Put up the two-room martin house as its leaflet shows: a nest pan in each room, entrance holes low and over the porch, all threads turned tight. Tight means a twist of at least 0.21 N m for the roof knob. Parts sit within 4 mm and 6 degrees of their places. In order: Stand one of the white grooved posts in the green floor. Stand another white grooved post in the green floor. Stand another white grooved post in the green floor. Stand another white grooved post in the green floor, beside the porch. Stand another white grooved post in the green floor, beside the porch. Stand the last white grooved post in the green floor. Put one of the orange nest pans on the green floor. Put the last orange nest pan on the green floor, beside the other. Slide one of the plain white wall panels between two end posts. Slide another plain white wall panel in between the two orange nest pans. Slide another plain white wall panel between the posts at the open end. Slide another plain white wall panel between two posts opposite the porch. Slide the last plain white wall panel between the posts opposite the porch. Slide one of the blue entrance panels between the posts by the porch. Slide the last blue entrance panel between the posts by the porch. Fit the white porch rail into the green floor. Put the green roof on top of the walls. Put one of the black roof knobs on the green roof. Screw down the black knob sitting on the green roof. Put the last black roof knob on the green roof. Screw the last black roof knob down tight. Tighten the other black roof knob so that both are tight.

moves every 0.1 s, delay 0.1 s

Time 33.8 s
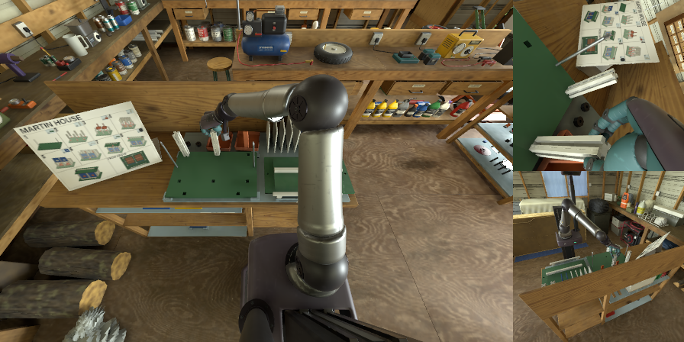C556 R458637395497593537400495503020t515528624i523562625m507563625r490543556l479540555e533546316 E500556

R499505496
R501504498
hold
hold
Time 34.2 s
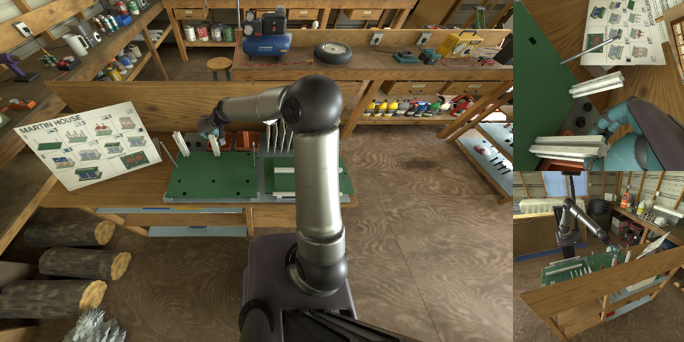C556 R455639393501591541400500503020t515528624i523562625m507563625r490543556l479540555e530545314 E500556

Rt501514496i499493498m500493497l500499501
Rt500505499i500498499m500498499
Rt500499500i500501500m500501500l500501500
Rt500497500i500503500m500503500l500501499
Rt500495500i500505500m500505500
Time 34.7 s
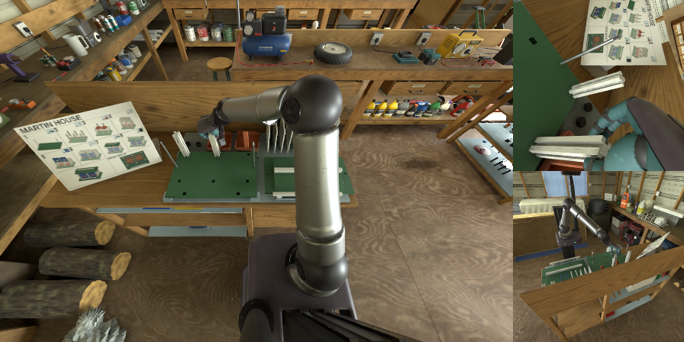C556 R455639393501591541400500503023t515526624i524564625m507565625r490543556l478540555e530545315 E500556

Rt501494500i500509500m500508500r500498503l500500502
Rt500497500i500506500m500505500r500498507
Rr500500505l500500502
R501497499r500500503l501500502
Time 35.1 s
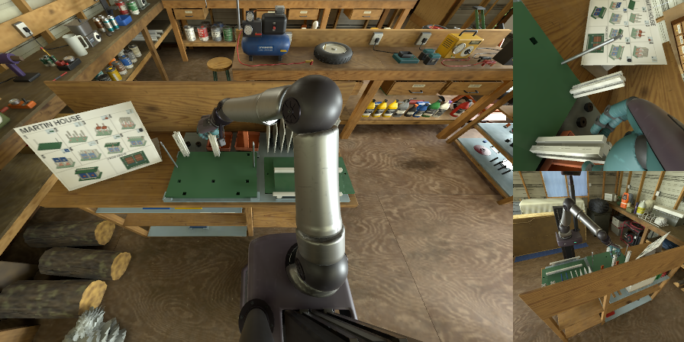C556 R455639393501591541400500503036t515521624i524572625m507572625r490541561l478540557e530545315 E500556

R501488499r500500502
R501477500
R503465500r500500502l500500501
R509460500r500500502
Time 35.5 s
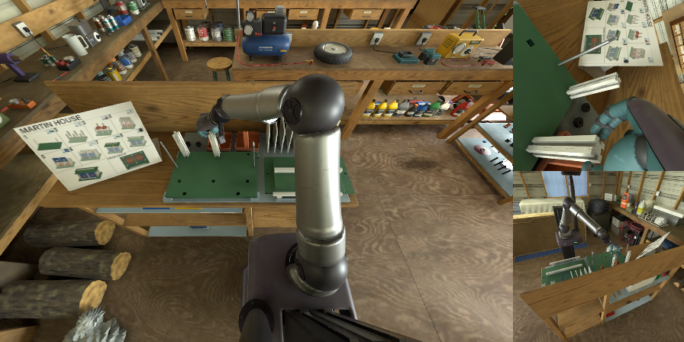C556 R456635393501591541400500503035t515521624i524572625m507572625r490541563l479540558e530544313 E500556

R528469504l500499501
R549483508r500499501e524491491
R563495511r500499501e530494495
R567499512500499500500e531495497
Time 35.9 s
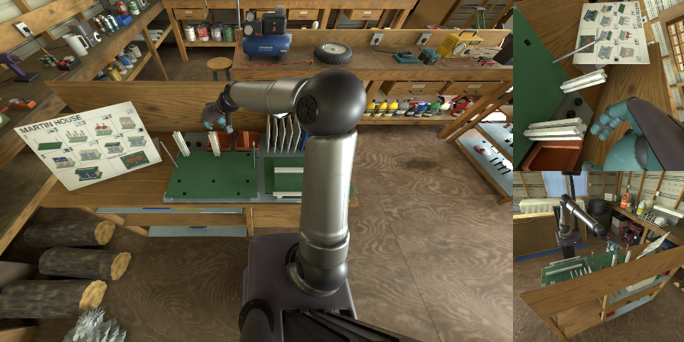C556 R463625395501591542400500503035t515521624i524572625m507572625r490541565l478539560e535540308 E500556

R568499512
R568499511
R568500511
R568500511
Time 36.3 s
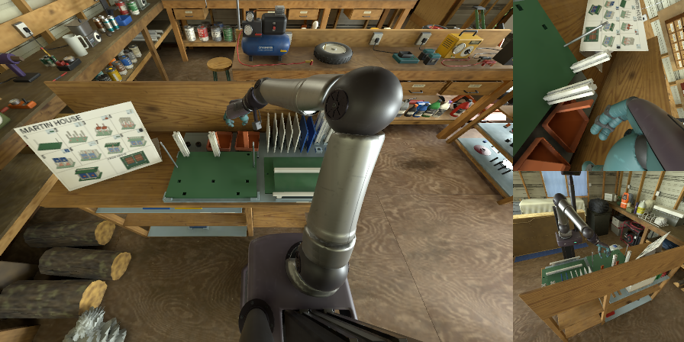C556 R489625399501591542400500502035t515521624i524572625m507572625r490540566l478539560e546539307 E500556

R568499512
R568499512
R568499512500499500500
R568500512
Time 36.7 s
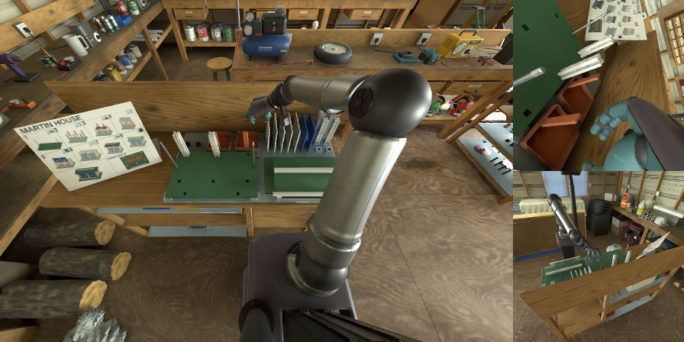C556 R512625404501591542400500502035t515521624i524572625m507572625r490540566l478539560e555539307 E500556

R568500512e521508506
R568500511
R568500511
R568499512
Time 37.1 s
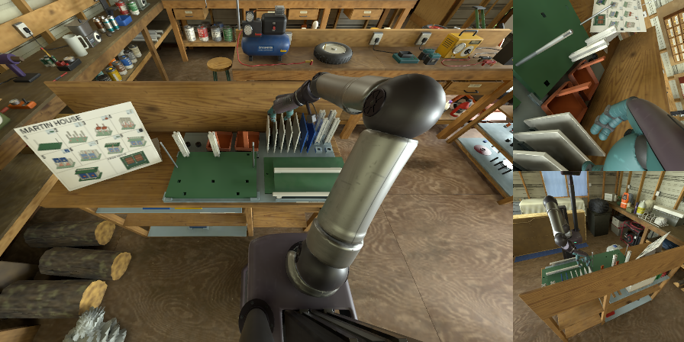C556 R533626407500591542400499501035t515521624i524572625m507572625r490540566l478539560e563542308 E500556

R568500512
R567499512
R567499511501499500500
R567499511
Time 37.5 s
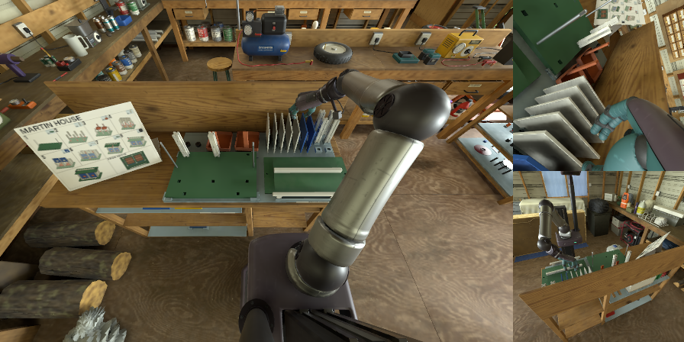C556 R559625412500591542400499501035t515521624i524572625m507572625r490540566l478539560e572547311 E500556

R568500511
R565502511
R554510510500500499500
R539519507
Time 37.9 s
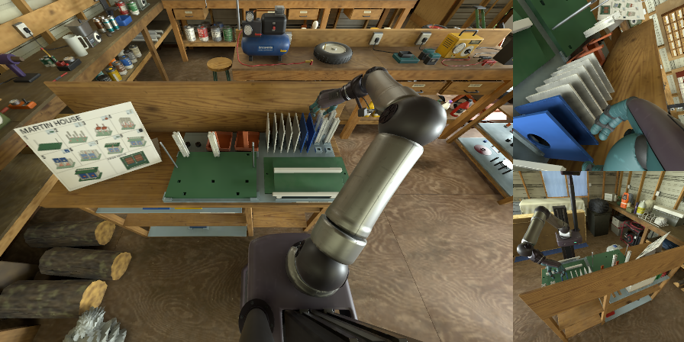C556 R582626416499591542400499500035t515521624i524572625m507572625r490540566l478539560e581556316 E500556

R521525503
R509527500
R502525499
R499522499
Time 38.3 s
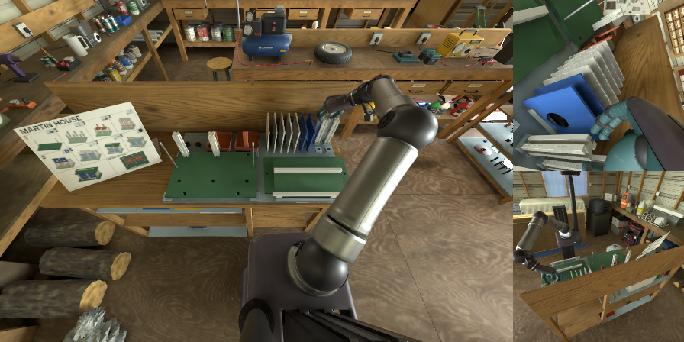C556 R590633418500591542400500500035t515521624i524572625m507572625r490540566l478539560e586564320 E500556

R499514499
R499506499
hold
hold
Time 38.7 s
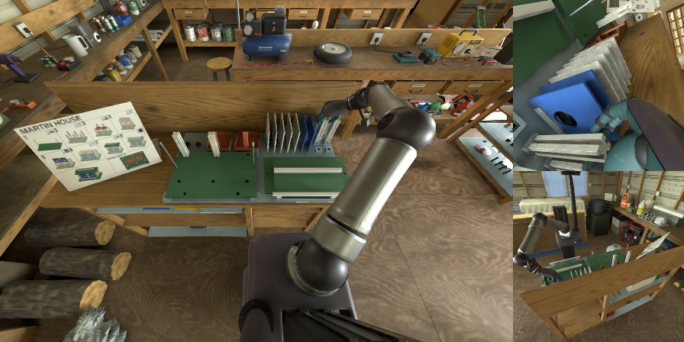C556 R590639418500591542400500500035t515521624i524572625m507572625r490540566l478539560e587566321 E500556

hold
hold
R499499499
R498499499
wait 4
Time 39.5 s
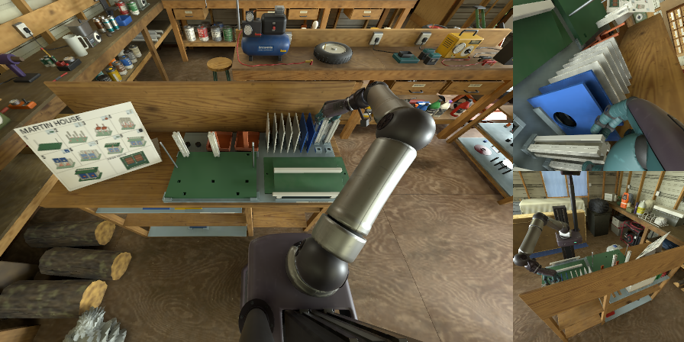C556 R589639418500591542400500500035t515521624i524572625m507572625r490540566l478539560e587566321 E500556

Rt500505500i500495500m500495500
hold
Ri500495500m500495500
Rt500504500i500495500m500495500
Ri500495500m500495500
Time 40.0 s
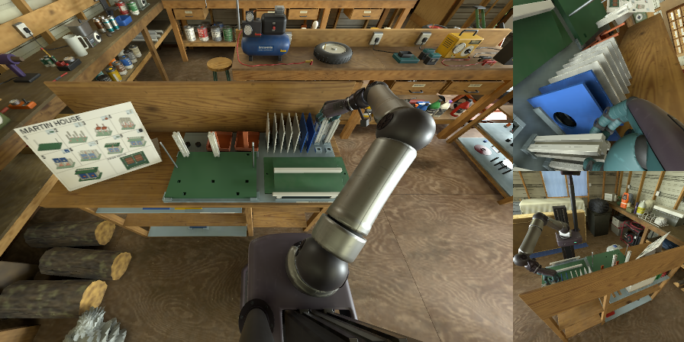C556 R589639418500591542400500500025t515526624i524566625m507566625r490540566l478539560e587566321 E500556

Rt500499500i500495500m500498500
Rt500505499i500498499
Rt501514497i499496499m499496498r500501498l501501498
Rt502521494i499494497m499492496r500500497
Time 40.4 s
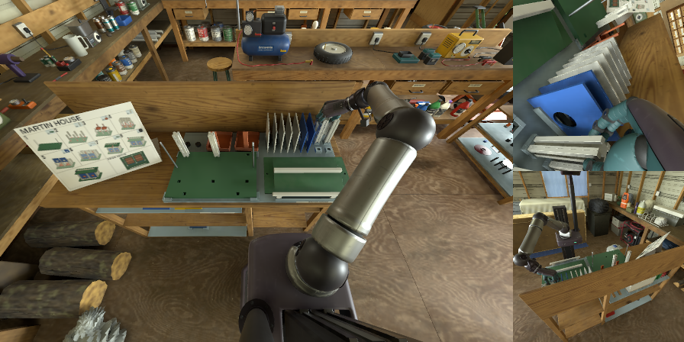C556 R589639418500591542400500500022t515526624i524563625m507564625r490540566l478539560e587566321 E500556

Ri499492497m499491496r500500497l501501497
R499494499t502519494i499490497m499489496r500500497e496499502
R499483499r500500497l500500498
R500470496m500489496r500500497l500500498
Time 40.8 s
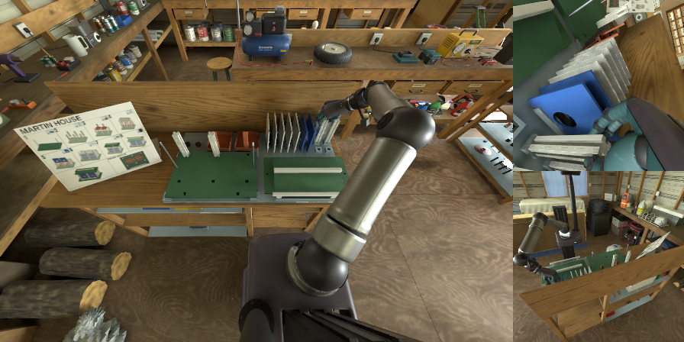C556 R589639418500591542400500500020t515529624i524563625m506564625r490540562l479540556e587565321 E500556

R501460491r500500497l500500498
R505460478499500501500
R508466460498500502500t501519494r500501497l500501498
R505474446497500503500
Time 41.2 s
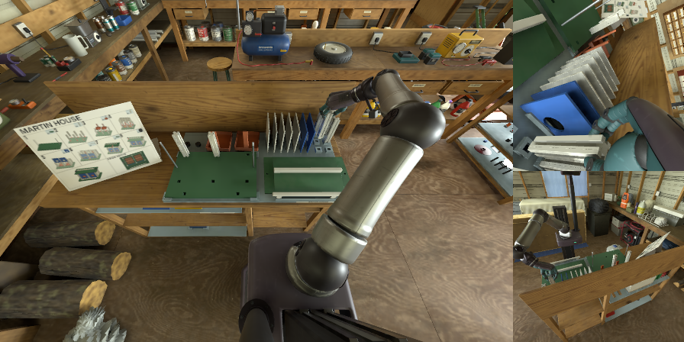C556 R590626414500591542400500500020t515528624i524563625m507564625r490540559l479540554e585560317 E500556

R496480439497500504500
R479486446496499504500r499501499l500501498
R459491459496499504500
R444496472496499504500
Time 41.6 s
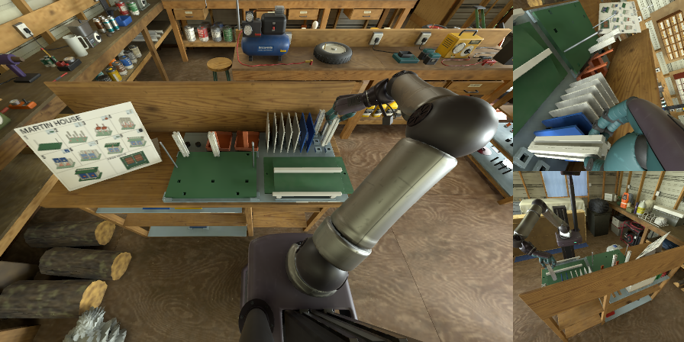C556 R587620395496592539400495500020t515528624i524563625m507564625r490542557l478542551e583548304 E500556

R435498481496500504500r500502499
R433500486496500504500e473484490
R432501491496500504500
R433503495496499504500
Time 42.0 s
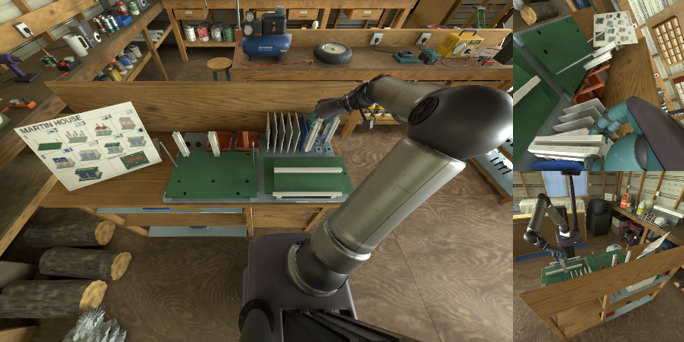C556 R566619388492594534400491500020t515528624i524563625m507564625r490543556l478542551e575540297 E500556

R433505500496499504500
R434507504496500504500
R434508509497500504500
R435509513497500503500
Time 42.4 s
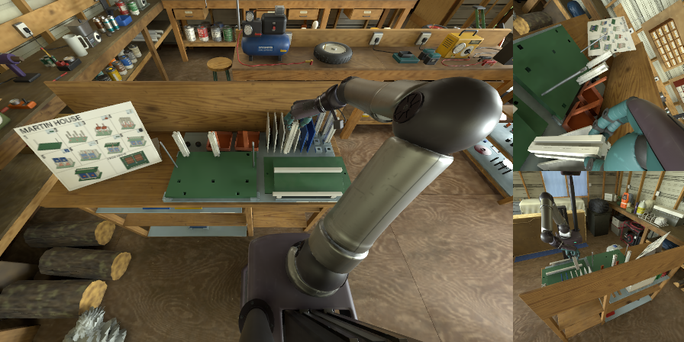C556 R542621389487595530401486501020t515528624i524563625m507564625r490543556l478542551e568538298 E500556

R436511516497500503500
R437512518497500504500
R438512519497500504500
R443512518497500504500
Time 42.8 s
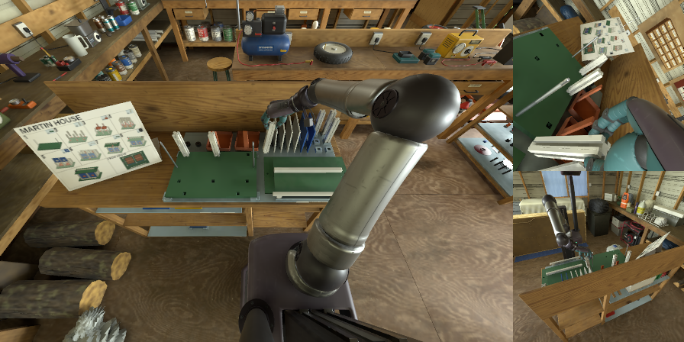C556 R520625395483595526402483501020t515528624i524563625m507564625r490543556l478542551e565541305 E500556

R451513515498500503500
R464515511
R479517506500500501500
R492515502
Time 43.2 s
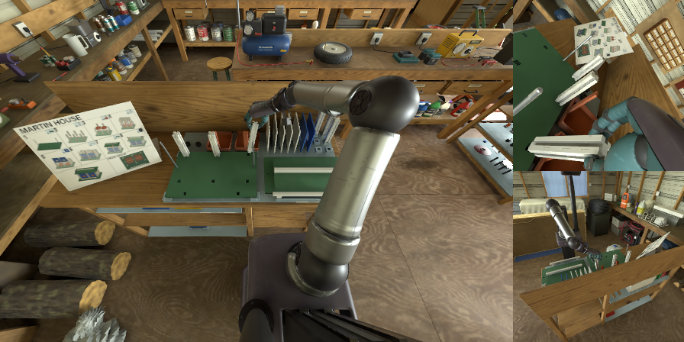C556 R503631400481595523402480501020t515528624i524563625m507564625r490543556l478542551e561546314 E500556

hold
hold
hold
hold
hold
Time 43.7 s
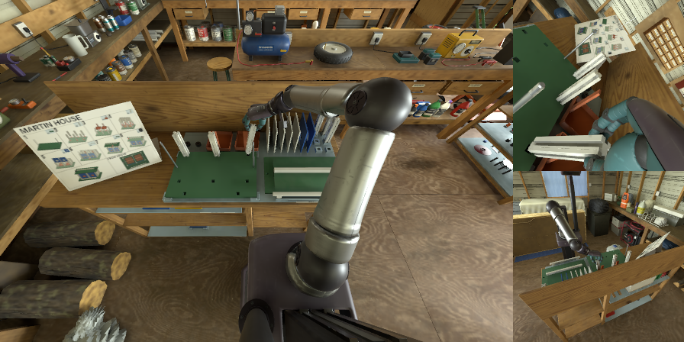C556 R502634401480595523402479501020t515528624i524563625m507564625r490543556l478542551e561548317 E500556

hold
hold
R502499499
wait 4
Rl501499503
hold
Rl501499503
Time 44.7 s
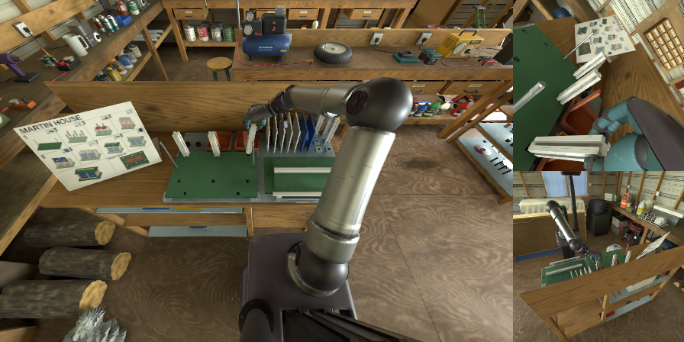C556 R502634401480595523402479501020t515528624i524563625m507564625r490543556l478542551e561548317 E500556

Rl501499502
Rl501499502
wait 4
R500501499500501500500
R500502499499503500500
R499503499499504500500
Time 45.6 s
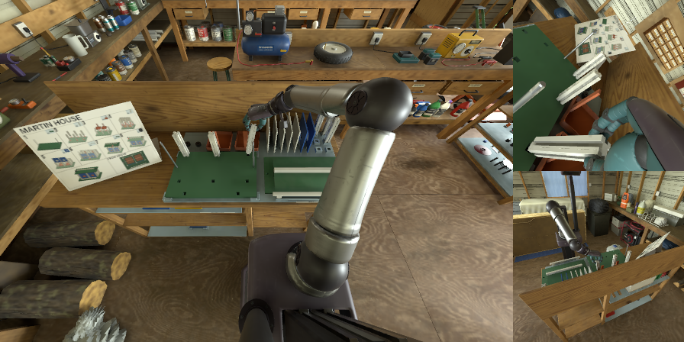C556 R502634401480595523402479501020t515528624i524563625m507564625r490544556l479540555e561548317 E500556

R500504499499505499500
R500504499
R501504499
R503502501
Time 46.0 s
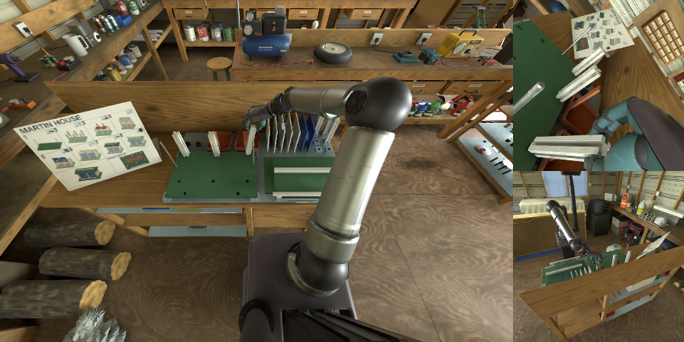C556 R502635401482596523402480507020t515528624i524563625m507564625r490544556l479540555e560547317 E500556

R505501502
R500500497504500496500e493494495
R492499489508500492500
R485498482512500489500
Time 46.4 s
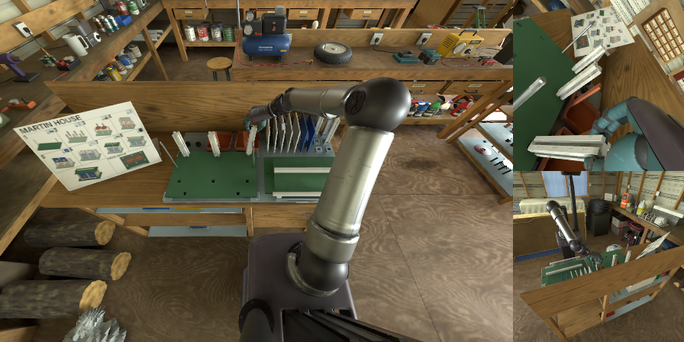C556 R503636401483596523402481507020t515528624i524563625m507564625r490544556l479540555e560548317 E500556

R483499480513500489500
R484501481512500489500
R485503483511500490500
R490504487507500493500
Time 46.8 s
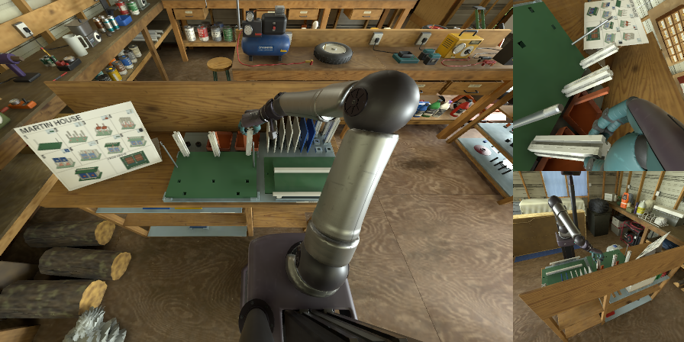C556 R498637396496593537400493505020t515528624i524563625m507564625r490544556l479540555e555541310 E500556

R494505492504500496500
R499505497
R500505498
hold
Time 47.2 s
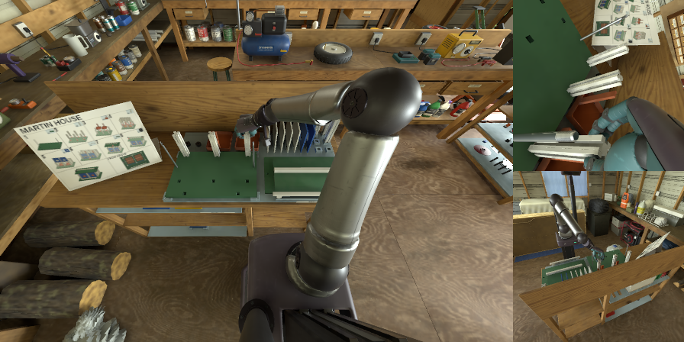C556 R495638393502590543400499505020t515528624i524563625m507564625r490544556l479540555e552539307 E500556

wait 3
Rt501510498i499495499m500495498l500499501
R501500499t501500500i500500501m500499500l500500501
Rt500498500i500502500m500502500l500501500
Rt500496500i500504500m500504500l500501499
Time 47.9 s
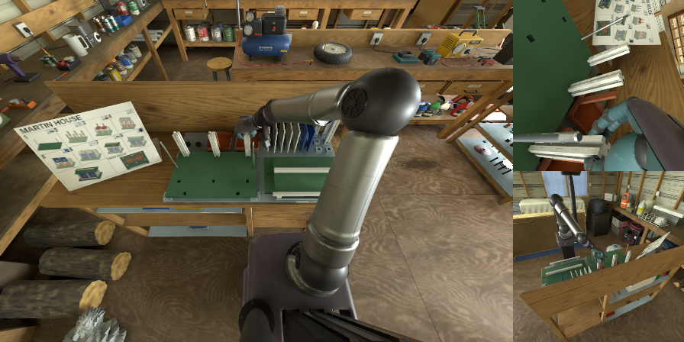C556 R495639393502590543400500505022t515527624i524563626m507564625r490544556l478539556e552540308 E500556

Rt500494500i500508499m500508500r500499502l501500501
Rr500498505l500500502
Rt500498500r500499504
Rm499500500r500498505l500500502
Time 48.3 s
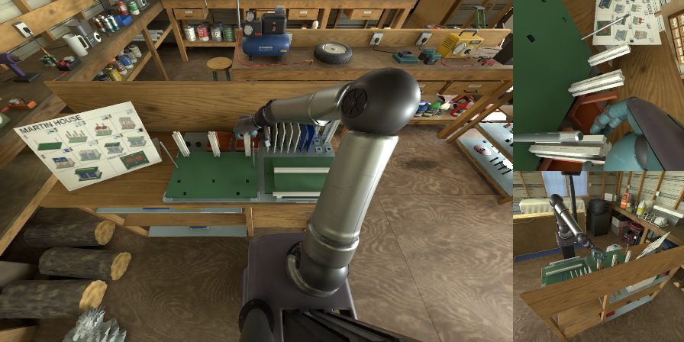C556 R495639393502590543400499505035t514521624i524571625m507572625r490542559l478540557e552540308 E500556

R501493499r500500503
R501484499r500500502
R505472500r500500502l501500501
R511464501500502500500r500500502
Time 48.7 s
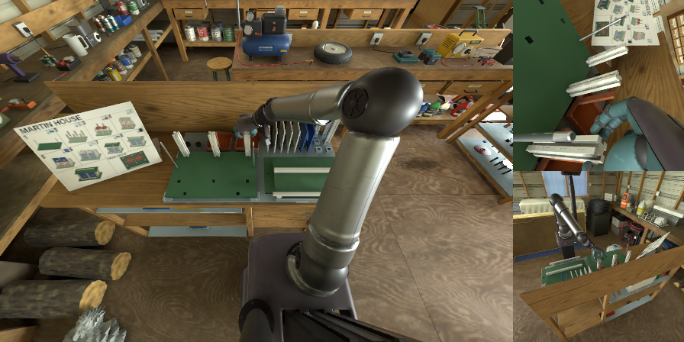C556 R495636393502590543400499505035t514521624i524572625m506572625r490542563l478540558e552539306 E500556

R522461504499507501500r500500502
R535465508498513501500l500499501
R546471511498519501500r500499501
R552478512497522500500r500499501
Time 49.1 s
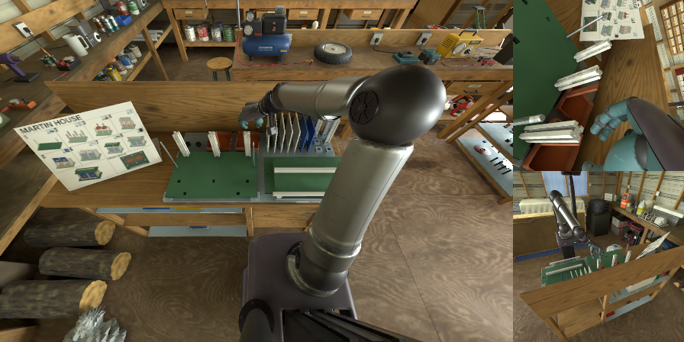C556 R504624395505591541401499515035t514521624i524572625m506572625r490541565l479539560e551535299 E500556

R555483513497523500500
R556488513497523500500
R557493514498524501500
R558497513498524501500
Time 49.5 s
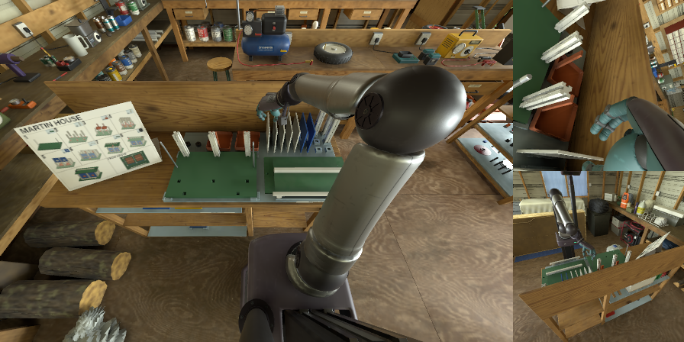C556 R523618400515592535409499541035t514521624i524572625m506572625r490540566l478539560e551533294 E500556

R558500513498524501500
R558501513498523501500
R558501514498523501500
R558501514498523502500e498504510
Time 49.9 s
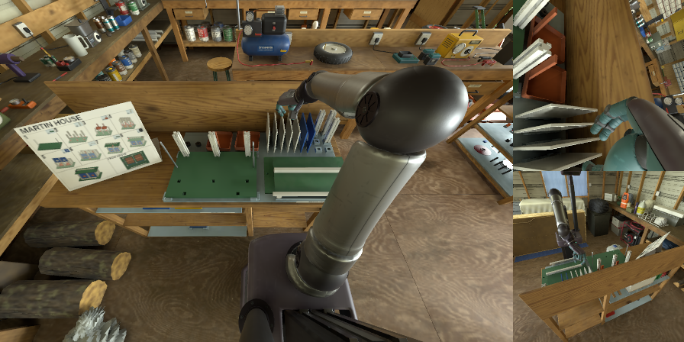C556 R543619404522594527424499565035t514521624i524572625m506572625r490540566l478539560e551533294 E500556

R558501514498523502500
R557501514499523502500
R557501513499523501500
R558503513499523501500
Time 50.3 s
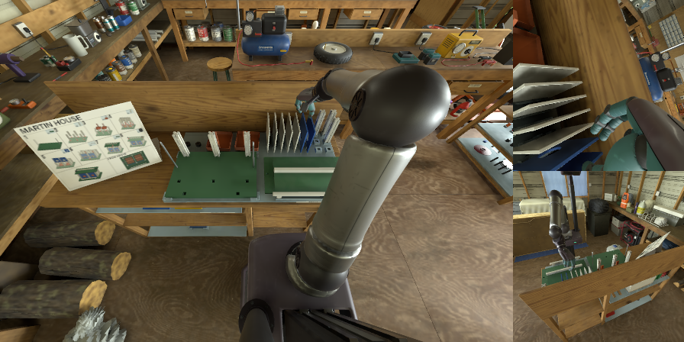C556 R560619409526595519442499582035t514521624i524572625m506572625r490540566l478539560e551535298 E500556

R558505513499523502500
R557509514499523502500
R556514513499523502500
R554518513500523502500
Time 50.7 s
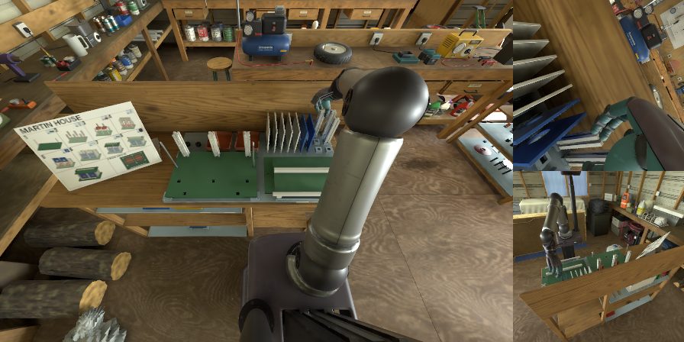C556 R580621413527596510467500594035t514521624i524572625m506572625r490540566l478539560e552538305 E500556

R549521511500522502500
R542522510500519502500
R532523507500514501500
R521524504500508500500
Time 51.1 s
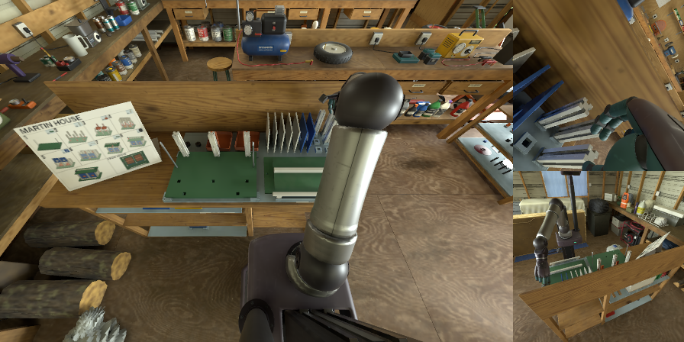C556 R598628417526597502493500600035t514521624i524572625m506572625r490540566l478539560e553545315 E500556

R512524501
R505523500
R502518499
hold
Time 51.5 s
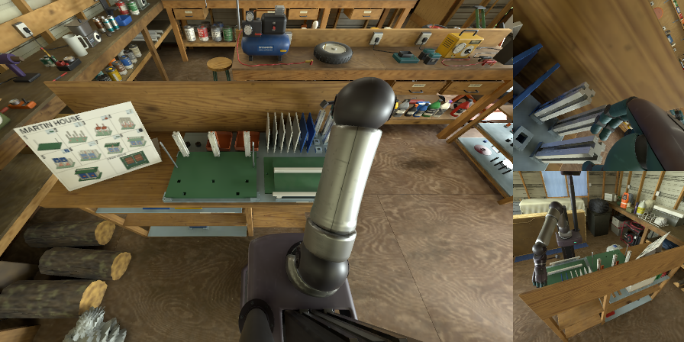C556 R604636418526597500500500600035t514521624i524572625m506572625r490540566l478539560e555549320 E500556

hold
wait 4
R499499499
hold
hold
